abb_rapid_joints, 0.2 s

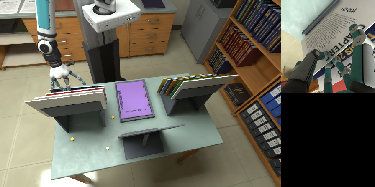R joints 63 37 119 59 21 -94, 351 -407 233, 37 -4 -93, 84 -40 35, 1, tips 0 -8 145, 89 -29 145, 6 7 147, -5 7 146, -90 -29 145. Torso joints 897. Base. Camera 990 -402 978, -43 37 -82, 56 83 8
MoveAbsJ [63.4,37.3,119.1,59.1,21.4,-94.4], vmax, fine, tool0;
g_MoveTo 1.2;
Set_thumb [0.0,-7.7,144.8];
Set_index [88.9,-28.7,144.8];
Set_middle [5.9,6.8,146.9];
Set_ring [-5.4,7.4,145.9];
Set_little [-90.2,-29.0,145.1];
Set_torso [897.2];
Set_base [0.0,0.0,0.0];

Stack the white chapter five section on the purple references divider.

MoveAbsJ [61.0,32.6,117.5,38.3,25.3,-71.3], vmax, fine, tool0;
g_MoveTo 7.4;
Set_thumb [0.0,10.9,131.9];
Set_index [89.0,-28.6,144.8];
Set_middle [-7.8,-10.2,131.4];
Set_ring [6.3,-9.4,132.0];
Set_little [-89.8,-28.8,145.3];
Set_base [0.1,-0.1,0.0];
